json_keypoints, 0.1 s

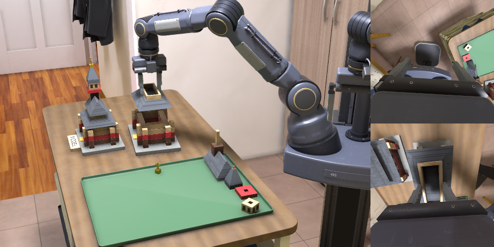R -8 -713 197, 0 0 -100, -48 88 0, 50. L 373 -58 319, 0 0 -100, 0 -100 0, 110. Base. Camera 1584 -170 838, -88 -23 -42, -25 97 -1
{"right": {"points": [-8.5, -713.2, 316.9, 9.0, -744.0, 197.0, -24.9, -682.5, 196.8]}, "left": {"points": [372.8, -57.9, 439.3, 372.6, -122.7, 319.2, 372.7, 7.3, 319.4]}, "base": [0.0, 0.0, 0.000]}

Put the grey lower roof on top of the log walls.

{"right": {"points": [-14.4, -713.4, 293.2, -0.9, -739.2, 173.2, -27.4, -687.6, 173.2]}, "left": {"points": [372.7, -58.0, 439.3, 372.6, -122.9, 319.3, 372.7, 7.1, 319.4]}}
